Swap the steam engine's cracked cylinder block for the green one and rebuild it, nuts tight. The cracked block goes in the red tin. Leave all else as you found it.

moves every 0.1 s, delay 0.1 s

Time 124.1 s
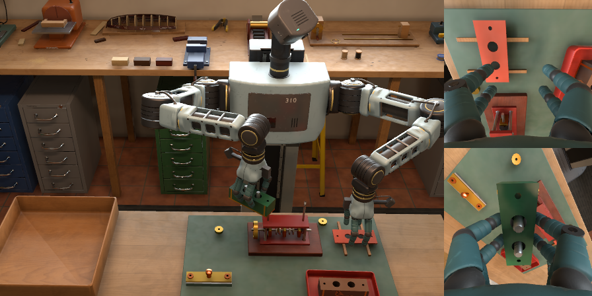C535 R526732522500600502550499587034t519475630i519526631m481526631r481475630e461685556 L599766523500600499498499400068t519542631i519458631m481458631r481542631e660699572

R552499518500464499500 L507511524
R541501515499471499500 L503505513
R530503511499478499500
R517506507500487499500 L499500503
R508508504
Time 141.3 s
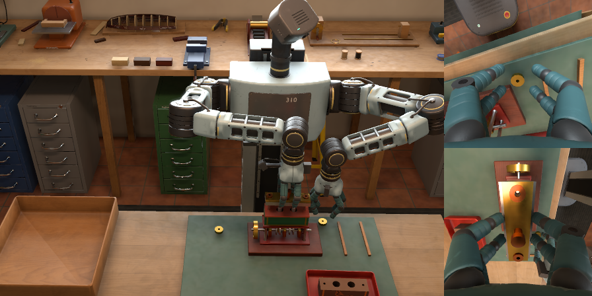C535 R547741529497600498502502600035t519474630i519526630m481526630r481474630e475687551 L582773552501600500595499467037t519527631i519474631m481474631r481526631e652693565

R500504503498500502500
R500504503498500502500
R500504502t500521493
R500504502
R500505502
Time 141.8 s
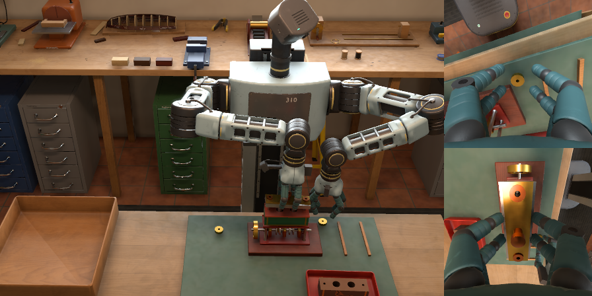C535 R548744529495600496502504600036t519474630i519526630m481526630r481474630e476687551 L582773552501600500595499467037t519527631i519474631m481474631r481526631e652693565

R500506502
R500506502
R500505502
R500505502
R500505502501500499500
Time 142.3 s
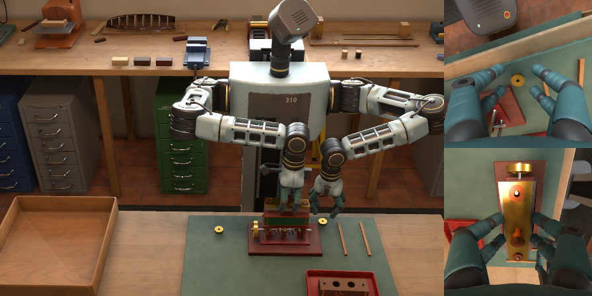C535 R548747529495600496502504600036t519474630i519525630m481526630r481474630e476689550 L582773552501600500595499467037t519527631i519474631m481474631r481526631e652693565

R499505501502500498500
R498506500504500496500t500519494i500467485m500468486r500532486
R498505500503500496500t500509498i500484496m500484496r500515496
R499503501502500497500t500499500i500501500m500501500r500499500
Rt500498500i500503500m500503500r500497500
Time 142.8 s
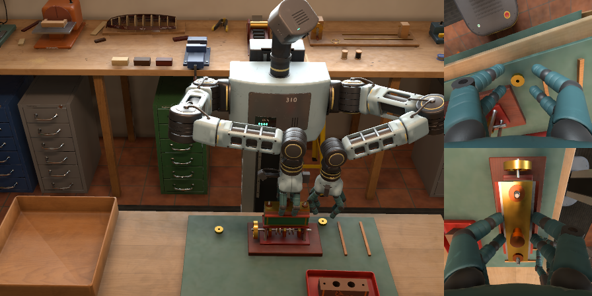C535 R547749529499600500502500600038t519473630i519526631m481526631r481473631e474691550 L582773552501600500595499467037t519527631i519474631m481474631r481526631e652693565

Rt500496500i500504500m500504500r500496500
Rt500492500i500509500m500509500r500492500
Rt500492500
Rt500495500
Rr500498500
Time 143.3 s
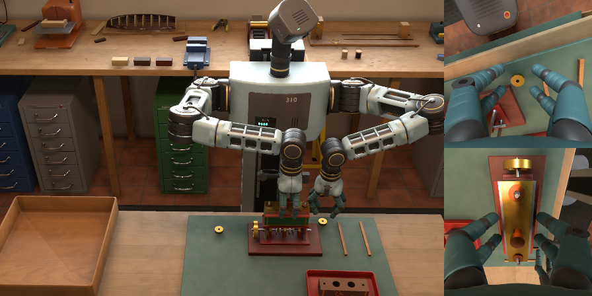C535 R548749529500600500502500600055t519464630i519535631m481535631r481465631e474691550 L582773552501600500595499467037t519527631i519474631m481474631r481526631e652693565

hold
Rt500500501
Rm500500501
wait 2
R497495501
R493490501
R482486500
R469486501
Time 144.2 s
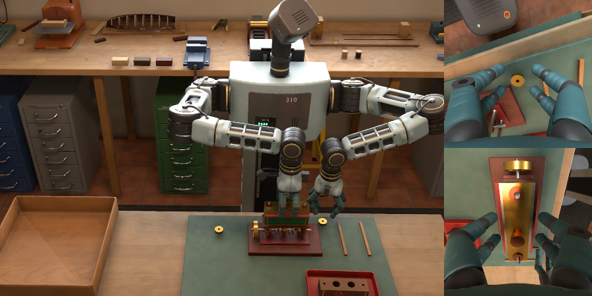C535 R546747529500600500502500600056t519464631i519536631m481536631r481464631e472690551 L582773552501600500595499467037t519527631i519474631m481474631r481526631e652693565

R453489501
R443493502
R437495502
R436497503t500505500i500495501m500495500r500505501
R437503506
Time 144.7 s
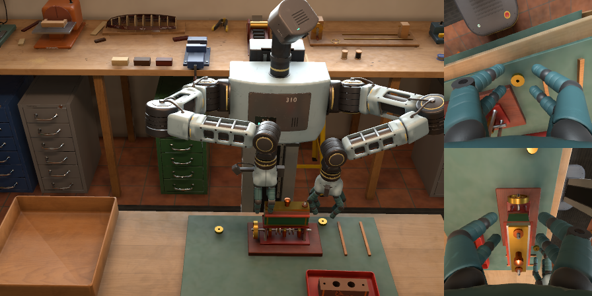C535 R524743529500600500502500600056t519464631i519536631m481536631r481464631e451691559 L582773552501600500595500467037t519527631i519474631m481474631r481526631e652693565

R439510510t500505500i500495500m500495500r500505500e455509534
R444521516t500505500i500495500m500495500r500505500e458512536
R451531520t500501500i500498500m500498500r500502500
R460542520t500513497i500481495m500481495r500519495
R469548517t500503500i500497500m500497500r500503500
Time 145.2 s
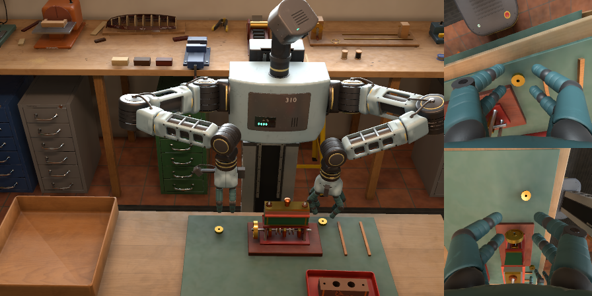C535 R499752535500600500502500600043t519471631i519529631m481529631r481471631e432697575 L582773552501600500595499467037t519527631i519474631m481474631r481526631e652693565

R481549511500499500500t500515496i500479493m500479493r500521493
R491546507t500496501i500506501m500506501r500494501
R498535503r500493502
R500523502i500511503m500511503 L500500501
R500511501
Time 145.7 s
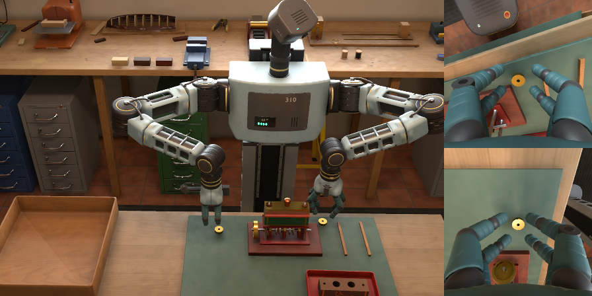C535 R493771538500600500501500600032t519475631i519523630m481523630r481477630e429704579 L582773552501600500595499467037t519527631i519474631m481474631r481526631e652693565

hold
R500500501r500499500
hold
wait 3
R501500501
R502500501
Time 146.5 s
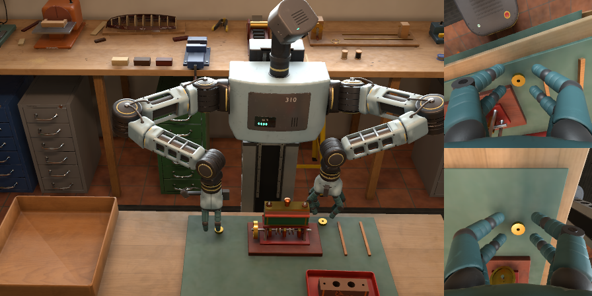C535 R493773538500600500501500600037t519473631i519526631m481526631r481473631e429705579 L581773552501600500595499467037t519527631i519474631m481474631r481526631e652693565

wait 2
R500499501
hold
R500500501 L500500501
R500503501 L501504501
R500508501 L501508501
R500512501500501501500 L501513500500501501500
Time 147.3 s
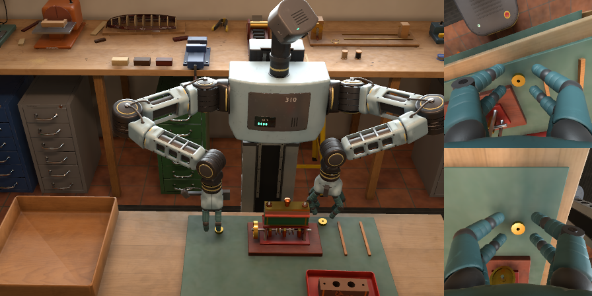C535 R493774538500600500501500600037t519473631i519526631m481526631r481473631e429705579 L582774552501600500595499467037t519527631i519474631m481474631r481526631e652694565

R500515501 L501515500
R500514501 L501515500
R500512501500500500500 L501512501
R500509501 L500509501
R500506501t500506500i500494500m500494500r500506500 L500506501t500494500i500505500m500506500r500495500
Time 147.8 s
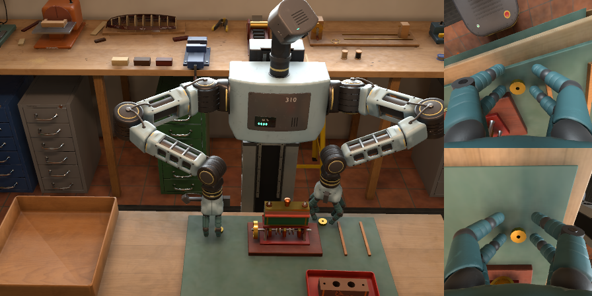C535 R493780538500600500502500600037t519473631i519526631m481526631r481473631e430707577 L582780551500600500594500467037t519527631i519474631m481474631r481526631e652697564

Rt500512500i500488500m500488500r500512500 L500503501t500488500i500511500m500512500r500489500
Rt500504500i500497500m500496500r500504500 Lt500497500i500502500m500502500r500498500
Rt500506498i500491497m500490497r500510497 Lt500493498i500512497m500512497r500488497
Rt500510496i500483493m500482493r500519493 L500499501t500487494i500521491m500521491r500478491
Rt500517493i500473488m500473487r500528487 Lt500481492i500529487m500529487r500471487
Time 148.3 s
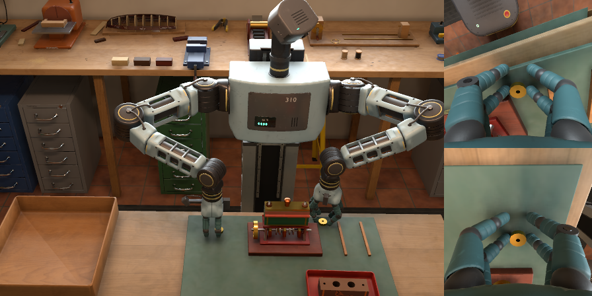C535 R493781538500600500502500600019t519482630i519517630m481519631r481481631e430708577 L582781552500600500594500467018t519517630i519483630m481482630r481519630e651697564

Rt500514494m500473487r500527487 Li500521490
Ri500488494 Lt500493497i500511494m500527487r500473487
Rt500501499i500498499m500481492r500518492 Lt500499500i500502499m500519492r500481492
Rt500494502i500508503m500491497r500509497 Lt500506502i500493503m500509497r500491497
Rt500490503i500514505m500497499r500503499 L501500501t500509503i500487505m500503499r500497499
Rt500492503i500512504r500503499 Lt500508503
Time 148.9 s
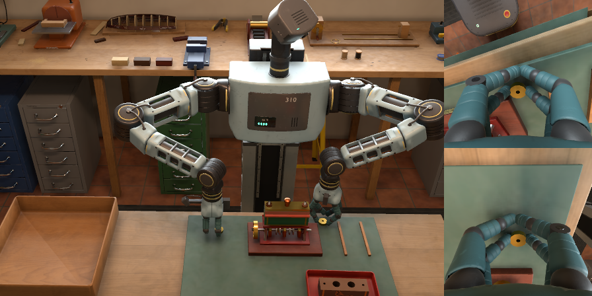C535 R493781538500600500502500600001t519489628i519506626m481518630r481482631e430708577 L582781551500600500594500467001t519511628i519494626m481482631r481518630e651697564

Rt500502499i500498499m500486495r500513495 Lt500498499i500502499m500514495r500486495
Rt500513495i500483492m500476489r500524489 L501499501t500488495i500517492m500524489r500476489
Rt500515494i500478490m500472487r500528487 Lt500485494i500521489m500528487r500472487
Rt500510496i500485492m500473487r500527487 Li500516492
Rt500503499i500494497m500477490r500523490 Lt500496499i500506497m500524490r500476490
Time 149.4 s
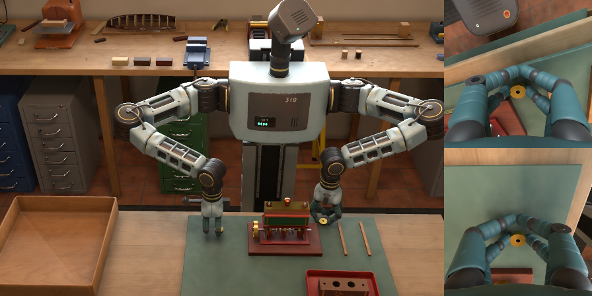C535 R493781538500600500502500600000t519492626i519503625m481517630r481482630e430708577 L582781552500600500594500467000t519508627i519497625m481483630r481518630e652697564

Rt500497502i500504502m500486495r500514495 Lt500503501i500497501m500514495r500486495
R500497501t500490504i500513505m500496499r500504499 L500498501t500509503i500488504m500504499r500496499
R500492501i500513504m500497499r500503499 L500494501t500509503i500488504m500503499r500497499
R500483501t500499500i500502501m500488496r500512496e499491501 L500488501t500504502i500494503m500507498r500493498e501498502
R500471501t500511495i500486493m500477490r500523490 L501481501t500493498i500509497m500518493r500482493e503490505
R503461500500499500500t500515493i500479489m500472486r500528486 L501474501t500485493i500521489m500528486r500472486
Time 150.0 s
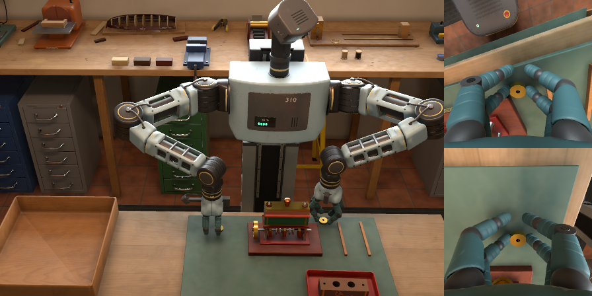C535 R493777538500600500502500600011t519485629i519512628m481518631r481482631e429705578 L582779552500600500594500467013t519516630i519487629m481481631r481519631e652695565

R507452498500497500500i500484492m500473487 L501467501
R512451495500490500500t500504499i500493497m500476489r500524489 L500461501t500492497i500512494r500473487
R516458493500478500500t500497501i500503501m500485494r500515494 L500457500t500499500i500503499m500520492r500480492
R520466491501467500500t500491504i500512505m500495499r500505499e517484481 L499455497t500505503i500493503m500510497r500490497
R524471489501461500500t500490503i500514505m500497499r500503499 L496455491500499500500t500510503i500487504m500503499r500497499
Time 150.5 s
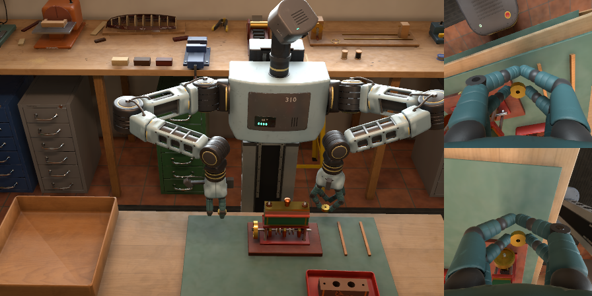C535 R497758536500600500485500599000t519490627i519505625m481518630r481482630e432699575 L582762551500600500594500467000t519509627i519496625m481482631r481518630e655689569

R528473488500460500500t500495502i500507503m500493498r500507498 L493457484500497500500t500508503i500488504
R529474487500460500500t500506497i500491496m500482493r500518493 L491460478500497500500t500499500i500501500m500513496r500487496e488481496
R529474487500460500500t500515493i500479489m500472486r500528486 L488464474500496500500t500488495i500516493m500523490r500477490
R529474487499460499500 L486468471500496500500t500485493i500522489m500528486r500472486
R529474488499460499500t500508497i500488494m500473487 L482473472500496500500i500516491
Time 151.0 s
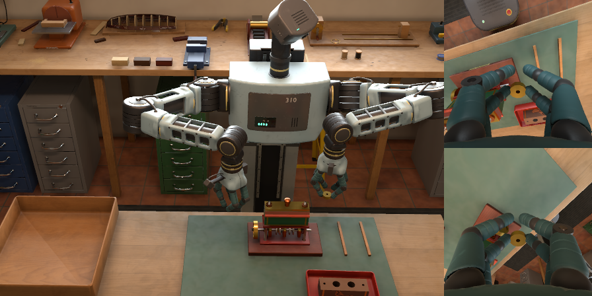C535 R509746530499600501430499571000t519491626i519503624m481518630r481482630e443693564 L579744542500600500596500471000t519509627i519495626m481482631r481518631e649681567

R529476488499460499500t500501501i500498500m500481492r500520492 L478479477499496500500t500496498i500507496m500525489r500476489
R531479490500465500500t500494503i500508504m500490497r500510497 L474486484t500502501i500498501m500515494r500485494
R534485493500475500500t500490503i500514505m500497499r500503499 L473493490t500509503i500489504m500505498r500495498
R536492496500486500500t500491503m500497499 L474498495500499501500t500509503i500487505m500503499r500497499
R536499498t500501500i500499500m500488496r500513496e529495487 L478502499t500505502i500493503m500507498r500493498
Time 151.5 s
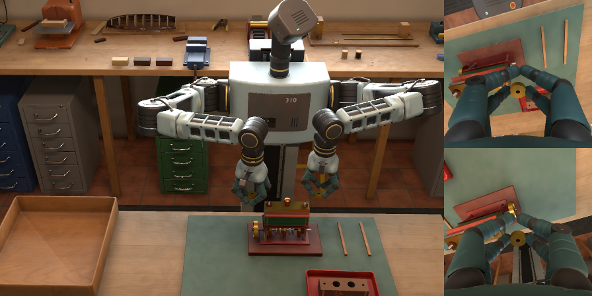C535 R523737525499600501404499527011t519485629i519511628m481519631r481481631e457690556 L568737534500600500597500475005t519513628i519492627m481482631r481518631e638678561

R529504500t500511496i500484493m500477490r500523490 L483504501t500493498i500508497m500518493r500482493
R518507501t500515493i500478489m500472486r500528486 L489506501t500485494i500521489m500528487r500472487
R508507502t500511495i500483492 L494506501
R502505501t500504498i500494496m500476488r500524488 Li500512493
Rt500497501i500503501m500485494r500515494 Lt500499500i500503499m500520492r500480492
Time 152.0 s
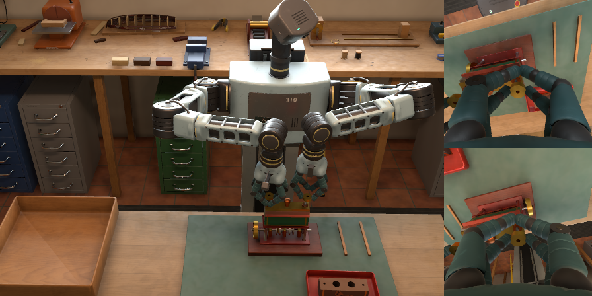C535 R533739524499600500403499525000t519491626i519503625m481518630r481483631e463690554 L562739533500600500597500475000t519508627i519497625m481482631r481517630e634678558

Rt500491503i500513504m500495498r500505498 L500500502t500505502i500493503m500510496r500490496
Rt500490503i500514505m500497499r500503499 Lt500510503i500487505m500503499r500497499
Rt500499501i500503501m500488496r500512496
Rt500510496i500487494m500477490r500523490 Lt500498499i500502499m500514495r500486495
Rt500515494i500479490m500472487r500528487 Lt500488495i500517492m500524489r500476489
